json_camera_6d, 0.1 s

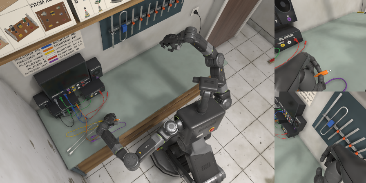R 191 -275 1355, -6 44 89, -83 -52 20, 8, tips 18 31 106, 18 64 108, 7 43 74, -10 40 66, -22 39 60. L -165 223 1627, 43 31 85, 21 88 -43, 1, tips 18 -34 106, 19 -55 109, 6 -45 63, -10 -43 57, -22 -42 51. Base. Camera 1604, 6 -44 -89
{"right": {"position": [0.191, -0.275, 1.355], "rotation": [-0.552, 0.731, -0.401, -0.832, -0.518, 0.200], "gripper": 0.008, "thumb": [0.018, 0.031, 0.106], "index": [0.018, 0.064, 0.108], "middle": [0.007, 0.043, 0.074], "ring": [-0.010, 0.040, 0.066], "little": [-0.022, 0.039, 0.060]}, "left": {"position": [-0.165, 0.223, 1.627], "rotation": [0.878, -0.358, -0.317, 0.206, 0.881, -0.425], "gripper": 0.001, "thumb": [0.018, -0.034, 0.106], "index": [0.019, -0.055, 0.109], "middle": [0.006, -0.045, 0.063], "ring": [-0.010, -0.043, 0.057], "little": [-0.022, -0.042, 0.051]}, "base": [0.000, 0.000, 0.000]}

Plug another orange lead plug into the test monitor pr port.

{"right": {"position": [0.191, -0.275, 1.355], "rotation": [-0.552, 0.731, -0.401, -0.832, -0.518, 0.200], "gripper": 0.008, "thumb": [0.018, 0.031, 0.106], "index": [0.018, 0.064, 0.108], "middle": [0.007, 0.043, 0.074], "ring": [-0.010, 0.040, 0.066], "little": [-0.021, 0.039, 0.060]}, "left": {"position": [-0.174, 0.207, 1.614], "rotation": [0.871, -0.382, -0.309, 0.239, 0.879, -0.413], "gripper": 0.000, "thumb": [0.018, -0.038, 0.105], "index": [0.020, -0.050, 0.106], "middle": [0.006, -0.045, 0.063], "ring": [-0.010, -0.043, 0.056], "little": [-0.021, -0.041, 0.052]}, "base": [0.000, 0.000, 0.000]}
